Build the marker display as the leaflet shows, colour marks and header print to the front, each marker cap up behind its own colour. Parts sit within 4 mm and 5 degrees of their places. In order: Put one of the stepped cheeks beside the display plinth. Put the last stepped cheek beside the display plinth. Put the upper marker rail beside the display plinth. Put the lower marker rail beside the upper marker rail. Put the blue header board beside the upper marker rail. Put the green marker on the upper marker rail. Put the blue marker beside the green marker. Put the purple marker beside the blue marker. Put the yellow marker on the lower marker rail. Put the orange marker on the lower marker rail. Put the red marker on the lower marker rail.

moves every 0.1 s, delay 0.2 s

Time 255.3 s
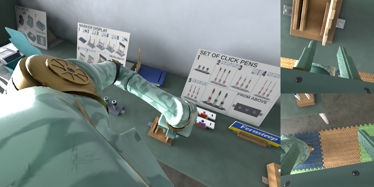C549 R636575190516591539593500463110e579540116 L534639313508599515589499455040e470584346 E557549

L505525513
L503518506501501499500
L502511503
hold
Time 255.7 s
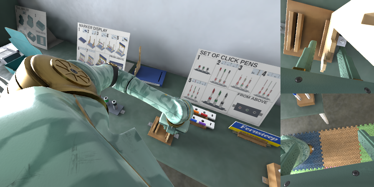C549 R636575190516591539593500463110e579540116 L536648318508598515589499455040e468586344 E557549

hold
hold
L499502500500500500460
hold
hold
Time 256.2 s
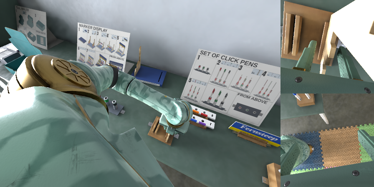C549 R636575190516591539593500463110e579540116 L536649318509598516589499454032e468587344 E557549

hold
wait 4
L500488500
L500474502
L499463509500499500500
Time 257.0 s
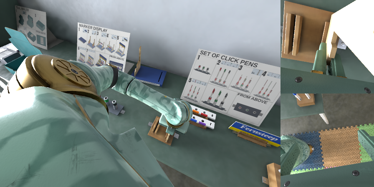C549 R636575190516591539593500463110e579540116 L536648318509598516589499455005e468586344 E557549

L498459518
L496458527499499500500
L495459535499498500500
L493460539500498501500
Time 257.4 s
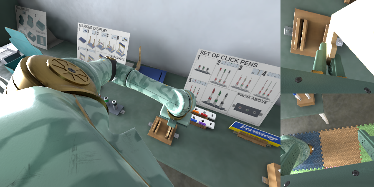C549 R636575190516591539593500463110e579540116 L536632323509598516589499455005e466577350 E557549

L493461540500498501500
L494462539
L494461539500498500500
L494461540
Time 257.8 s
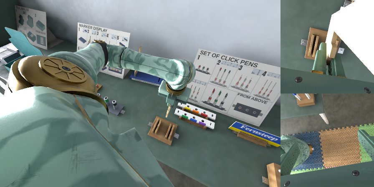C549 R636575190516591539593500463110e579540116 L533613341508599515591499457005e459564355 E557549

L494461540501498500500
L493462539
L493462539500498500500
L494462539500498500500
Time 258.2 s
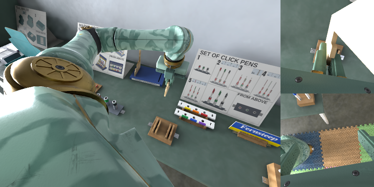C549 R636575190516591539593500463110e579540116 L531598355508598516591499459005e454555356 E557549

L494462539500498500500
L494462539501498501500
L493463538501498501500
L494468532
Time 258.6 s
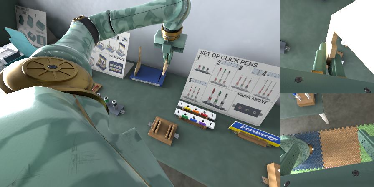C549 R636575190516591539593500463110e579540116 L528582372508599515592499462005e455549357 E557549

L496476525501499500500
L498488514
L499497505
hold
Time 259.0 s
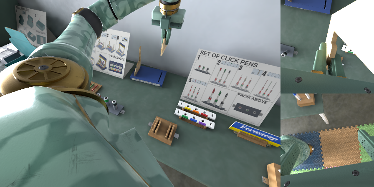C549 R636575190516591539593500463110e579540116 L526568384507599516593499464005e458545358 E557549

hold
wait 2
L499503500
hold
hold
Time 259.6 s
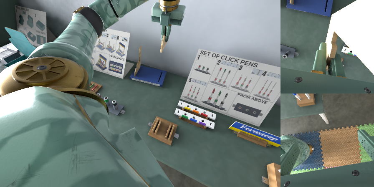C549 R636575190516591539593500463110e579540116 L526569385507598516593500464005e457545358 E557549

hold
R500503500 L500503499
R500507500e502504502 L500507500e502500501
R500513500e503510502 L500513500e501504502
R500519500499500501500e502515502 L500519500499500500500e500508502
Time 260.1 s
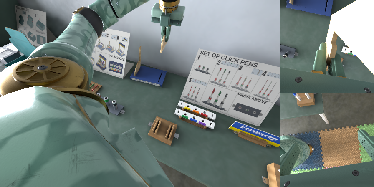C549 R636576190516591539593500463110e578540116 L526569384506598516593500464005e457544358 E557549

R500523500e502516501 L500523501e499511502
R500525500e501515500 L500525501e499513503
R499523500e500514500 L500523500e499513503
R499521500e500515500 L500521500e501513503
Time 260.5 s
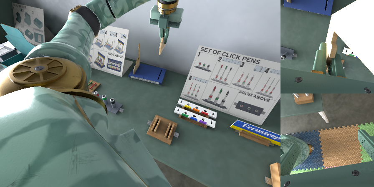C549 R634578188515591538593500463110e577539115 L524571383506599516593500464005e454543357 E557549

R500521500e500516500 L500521500e501514503
R500520500e501517501 L500521500e501515503
R500521500e501517501 L499522500e502517503
R500521500e500516501 L499521500e502517503
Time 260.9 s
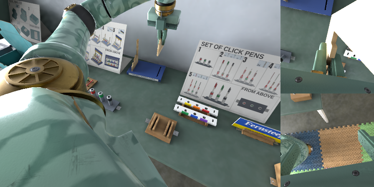C549 R631577187515591538593500463110e574538113 L521571382506599516593500464005e451543356 E557549

R500523500e500515500 L500522500e502517503
R500521499e500514501 L500521500e502515503
R500521500e500514501 L500521500e502516503
R499521499e499514501 L499521500e502517503
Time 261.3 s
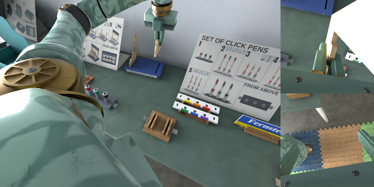C549 R628577185515591538593500463110e571535111 L518571380506599516593500464005e447541355 E557549

R499522500e499514501 L499522500e502518503
R500522500e499512501 L499522500e502518503
R500521499e499511501 L500521500e503517503
R499519499e498509501 L500520500e503515503
